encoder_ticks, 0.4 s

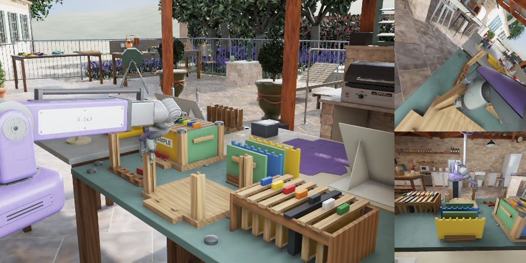R joints 9 84 79 38 -80 -88, 618 27 931, 1 1 -100, 29 96 1, 20, tips 13 37 125, 23 72 124, 3 71 127, -12 81 120, -28 82 106. Torso joints 691. Base. Camera -455 -867 1398, 82 52 -25, 54 -84 0
2149,3001,79,2477,1138,1048,20,13,37,125,23,72,124,3,71,127,-12,81,120,-28,82,106,691,0,0,2048

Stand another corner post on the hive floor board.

2149,2992,80,2475,1143,1042,42,16,11,125,24,82,124,3,83,127,-12,81,120,-28,82,107,690,0,0,2048
